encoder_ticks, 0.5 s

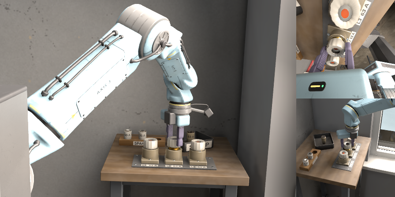R joints 52 48 31 79 -46 70 -155, 558 -345 73, 0 -1 -100, -87 -50 0, 46. Torso joints 521. Camera -555 -280 414, 98 3 -19, 3 -100 2
2638,2599,2400,2943,1521,2849,282,46,521

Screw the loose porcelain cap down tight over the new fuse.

2637,2603,2404,2938,1516,2855,253,31,521
